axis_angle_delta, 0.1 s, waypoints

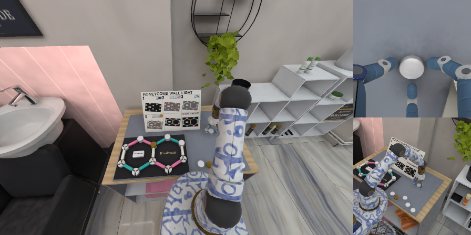R 537 -154 32, 0 0 -100, 50 87 0, 52, tips 0 -34 146, 30 17 146, -29 17 147. Base. Head -4 47. Camera 20 145 748, 68 -5 -73, -7 -100 0

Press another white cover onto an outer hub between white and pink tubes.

position: -0.1 -0.1 -1.0; rotation: -0.14 -0.64 -0.76 0.4; gripper: 5.2; thumb: 0.0 0.0 -0.1; index: 0.0 0.0 0.0; middle: 0.0 0.0 0.0
base: 0.0 -0.1 0.0
head: -0.1 0.0
